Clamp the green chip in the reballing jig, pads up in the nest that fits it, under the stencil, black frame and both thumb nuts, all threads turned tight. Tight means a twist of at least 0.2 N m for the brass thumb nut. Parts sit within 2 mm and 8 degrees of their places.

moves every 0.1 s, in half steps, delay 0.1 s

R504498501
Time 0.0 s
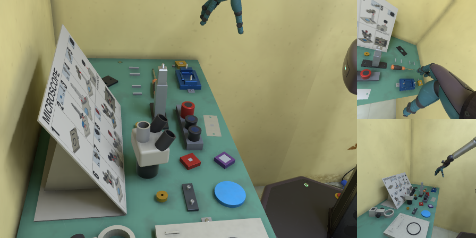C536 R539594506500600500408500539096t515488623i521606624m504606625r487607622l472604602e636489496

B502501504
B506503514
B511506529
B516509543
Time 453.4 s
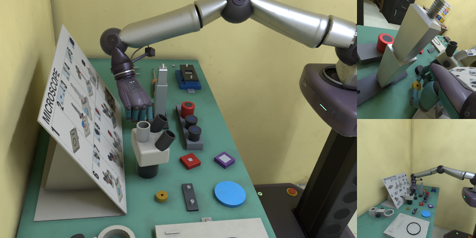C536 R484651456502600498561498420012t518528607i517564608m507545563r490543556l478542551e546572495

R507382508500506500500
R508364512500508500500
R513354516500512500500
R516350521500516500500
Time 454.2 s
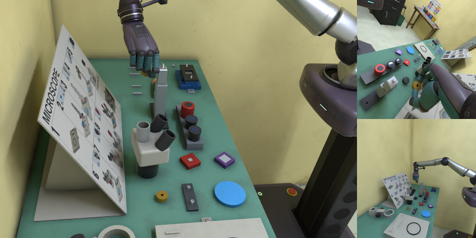C536 R488610461501600498548498413012t518528607i517564608m507545563r489543556l478542551e557546502

R541366561498544499500
R547378572498554499500
R555392585500564500500
R561414596500570500500
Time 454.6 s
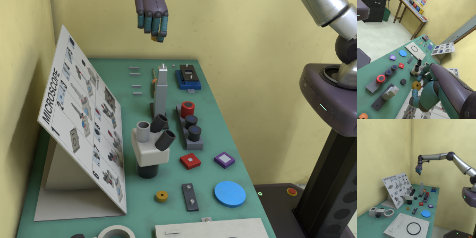C536 R493589471500600498525498403012t518528607i517564608m507545563r489543556l478542551e572530510

R566438602500576500500
R568468604498578499500
R568496607498580499500
R567526605500580500500
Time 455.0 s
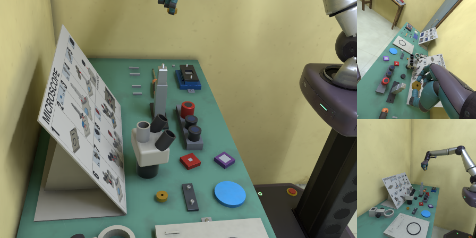C536 R503580487499600498485498401012t518528607i517564608m507545563r489543556l478542551e594517513

R566552602500578500500
R563578597500574500500
R559598589500566500500
R552614578500558500500e541494510
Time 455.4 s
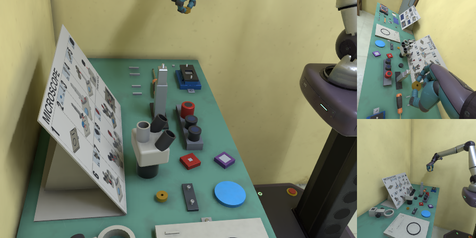C536 R513588503499600498445497416012t518528607i517564608m507545563r489543556l478542551e608510511

R546624568502550501500e524506524
R537632556502542501500
R530638545503534500500
R526642534501526498500
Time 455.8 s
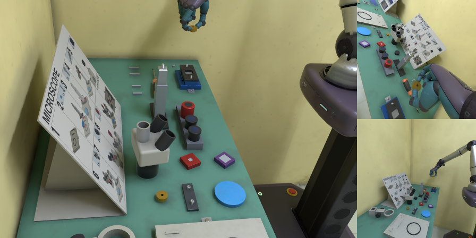C536 R519608514498600498425497434012t518528607i517564608m507545563r489543556l478542551e610512516

R520644526501520498500
R516636518502514501500
R511622512502510501500
R508600506
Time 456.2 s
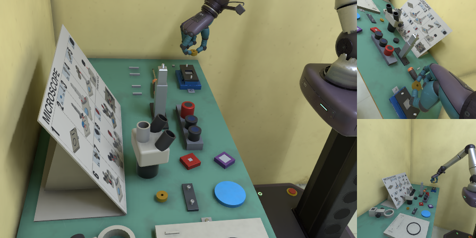C536 R522631519499600499418498443012t518528607i517564608m507545563r489543556l478542551e606521528

R504576501
R503550500
hold
R503510500
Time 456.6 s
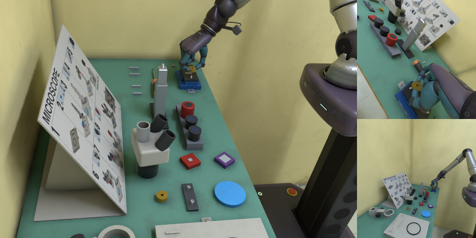C536 R522643519498600499417498445012t518528607i517564608m507545563r489543556l478542551e603527534

hold
hold
hold
R501502498
R501504498
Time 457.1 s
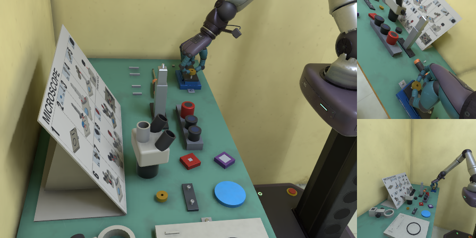C536 R522644519498600499417498445012t518528607i517564608m507545563r489543556l478542551e603527534

R501506498
R501506498
R501506498
R501506498
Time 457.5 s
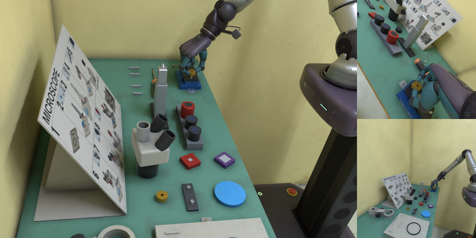C536 R522645519498600499417498445012t518528607i517564608m507545563r489543556l478542551e603528535

R501508498500502500500
R501508498
R503506500
R501504498500508500500
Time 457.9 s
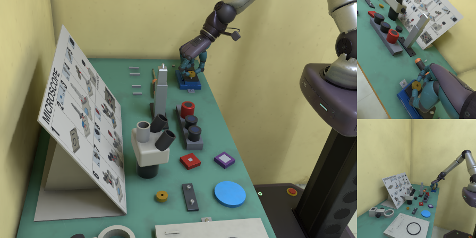C536 R522647519498600499416498445012t518528607i517564608m507545563r489543556l478542551e602529536

R498502499502546501500
R501502498502584501500
R501502498500582500500
R503502500500554500500
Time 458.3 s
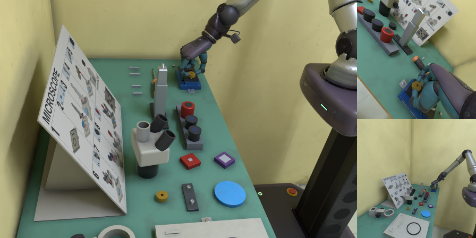C536 R522647519498600500405498468012t517527607i518564608m507545563r489543556l478542551e604527535

hold
hold
hold
hold
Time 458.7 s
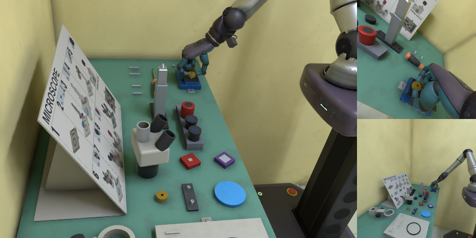C536 R522647519498600500401498483012t517528607i517564608m507545563r489543556l478542551e605527535

Rt501504498i501496498
R501500498t500499500i500499500
Rt500498500i500502500
Rt499495501i499504500
Rt499495501i499504500
Rt500498500i500504500m500500501r500500501l500500501
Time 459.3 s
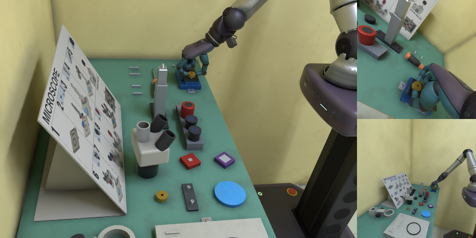C536 R522647519498600500401498484017t516524607i517567608m507545563r489543556l478542551e605527535

Ri500502500m500499505r500499502
Rm500499506r500498506l501498505
Rm500500506r500499504l501499504
Rm500500506
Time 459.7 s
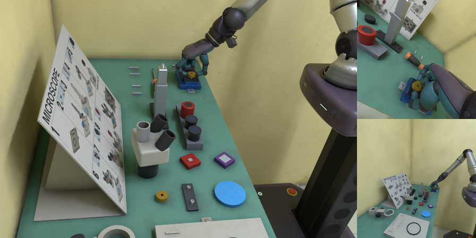C536 R522647519498600500401498484019t517523607i517570608m507544568r490541560l478540555e605527535

R504500501m500500505r500500502l501499503
R513504503
R518506509m500500502r500500502l500499503
R519506521r500500502l500500502
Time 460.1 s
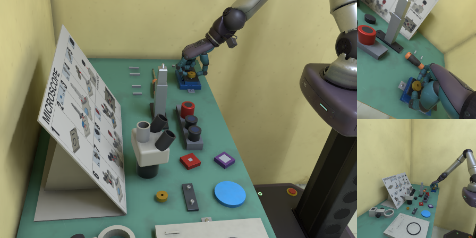C536 R523647520498600500401498484019t517523607i517570608m507544573r490541563l479539558e606528536

R520502526r500500502
R524502527i500498499
R512500523i500496499r500499501
R486500514
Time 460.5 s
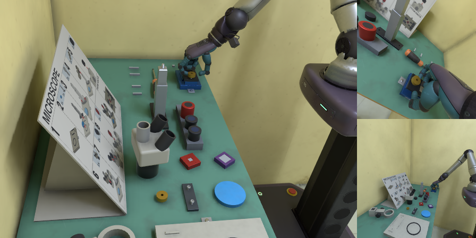C536 R526648523498600500401498484021t517523607i516574608m507544574r490541565l478539560e609528537

R456498503i501494499
R436498490i500496499
R448498481i500500499
R482498478i500502500
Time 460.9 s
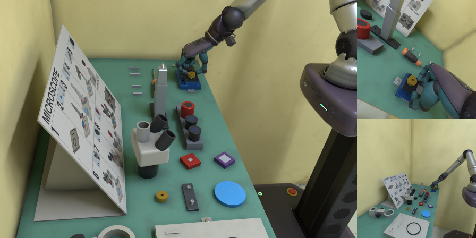C536 R520648524498600500401498484018t517523607i517568607m507544574r490540566l479539560e602528535

R510498475
R519498464
R510498456t503501499
R492498452t505501499
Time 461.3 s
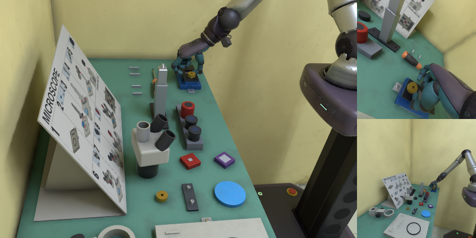C536 R520648521498600500401498484019t513523607i517570607m507544574r490540566l479539560e602528535

R492498455
R513498464t507504497
R538500487t503506496
R563500507t501504498
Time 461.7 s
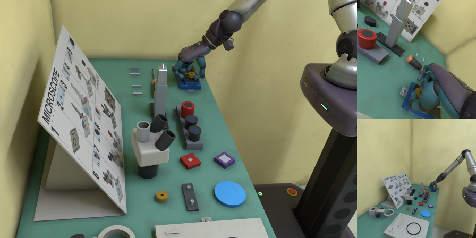C536 R520648515498600500401498483019t519523606i517570607m507544574r490540566l479539560e603528535

R553498517t498500501
R521498519
R493500525
R484500536
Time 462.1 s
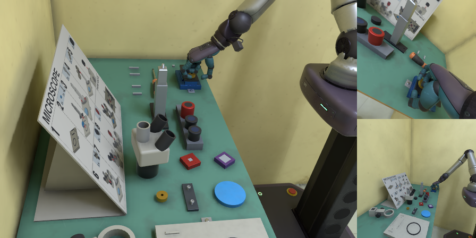C536 R527648517498600500401498483018t518524606i517571608m507544574r490540566l479539560e608528537

R493500543t499499500
R512500546i499498500
R511500537i499496499
R488500524i500494499
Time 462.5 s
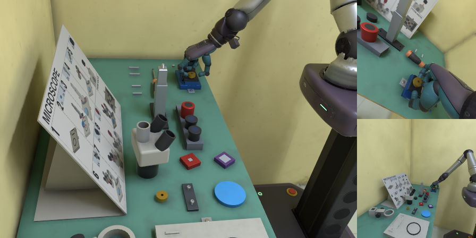C536 R525648523498600500401498484021t517524606i516575609m507544574r490540566l479539560e609528537

R459498506i500493498
R436498490i500496499
R448498481i500501500
R482498478
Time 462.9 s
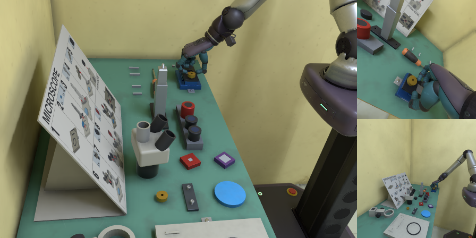C536 R519648523498600500401498484018t517523606i517568607m507544574r490540566l479539560e602529535

R510498475
R519498464
R510498456t503501500
R492498452t505501500
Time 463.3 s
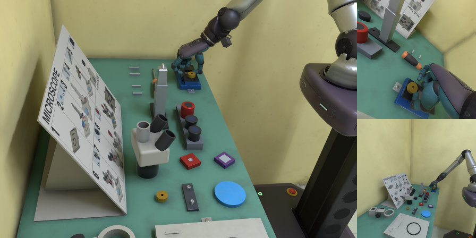C536 R520648521498600500401498484019t513523606i517570607m507544574r490540566l479539560e602528535

R492498455
R512500466t507504498
R538500487t503506497
R563500507t501504498
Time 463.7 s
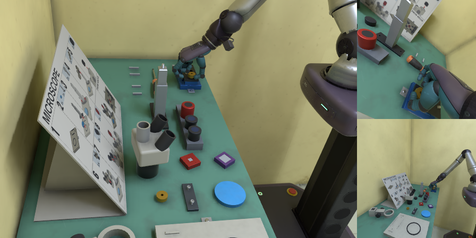C536 R520648515498600500401498483019t519523606i517570607m507544574r490540566l479539560e603528535

R554498516t498500500
R522500520
R493500525
R484500536t499499501
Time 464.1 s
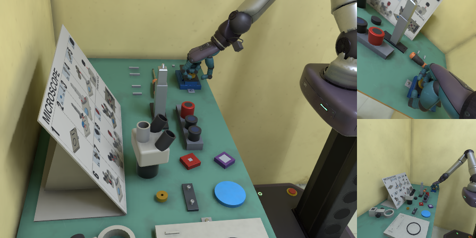C536 R527648517498600500401498483018t518524606i517571608m507544574r490540566l479539560e608528537

R493500543
R512500546i499498500
R511500537
R487500526i500494499
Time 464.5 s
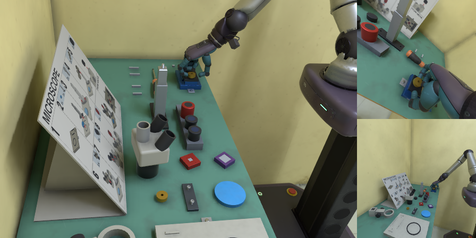C536 R525648523498600500401498483021t517524607i516575609m507544574r490540566l479539560e609528537

R458498507i501493499
R436498490i500496499
R448498481i500500499
R482498478i500502500
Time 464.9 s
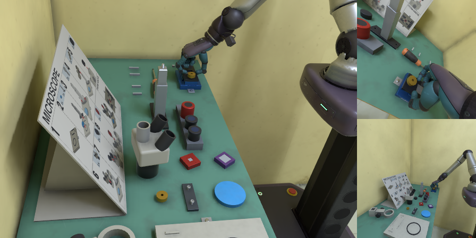C536 R520648524498600500401498484017t517524607i517568607m507544574r490540566l479539560e602529535

R510498475
R520498462t501501499
R511498455t503501499
R492498452
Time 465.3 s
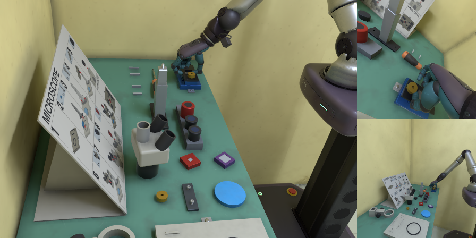C536 R520648520498600500401498484020t513522607i517570608m507544574r490540566l479539560e603528535

R491498457t506502499
R512498466t506504498
R538500487t502505497
R563500507
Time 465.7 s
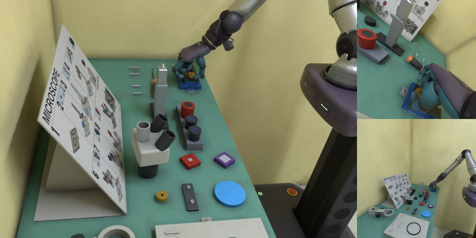C536 R520648515498600500401498483019t519523606i517570608m507544574r490540566l479539560e602528534

R555500518t499500500
R521500522t498499501
R494500523
R482500535
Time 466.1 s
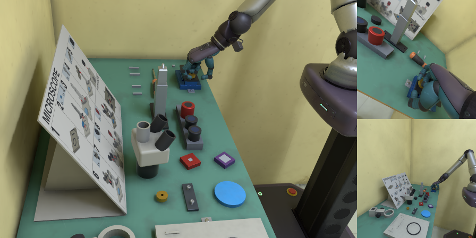C536 R527648517498600500401498483019t518524606i517571608m507544574r490540566l479539560e608528537

R493500543t499500500
R512500546i499498500
R511500537i499496499
R488500524i500494498
